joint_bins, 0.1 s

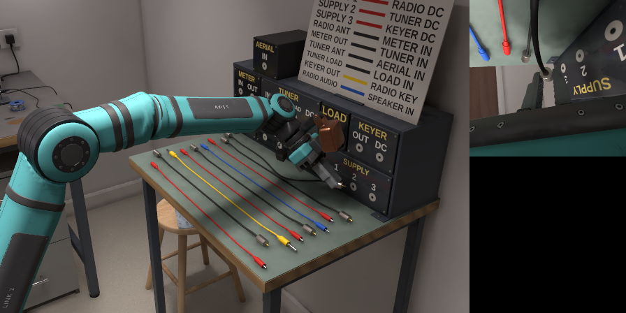R joints 5 25 78 -50 65 85, 948 -235 76, 22 -71 -67, 96 29 0, 17. Camera 15 -841 688, 62 64 -45, 72 -70 -1

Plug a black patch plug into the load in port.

128 125 131 131 119 117 0
